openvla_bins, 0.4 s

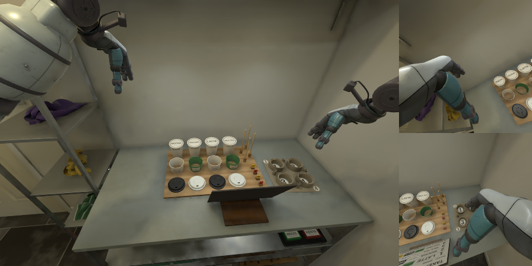R 454 22 612, -43 76 48, 45 -28 85, 119, tips 21 -14 152, 30 130 154, 6 130 155. L -277 -186 574, 0 81 58, 12 58 -81, 119, tips 22 14 152, 30 -130 154, 6 -130 154. Base. Camera 747, 0 -81 -58

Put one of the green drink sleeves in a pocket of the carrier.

100 146 159 116 130 138 255 128 128 128 128 128 128 128 128 128 128 128 128 128 128 128 255 128 128 128 128 128 128 128 128 128 128 128 128
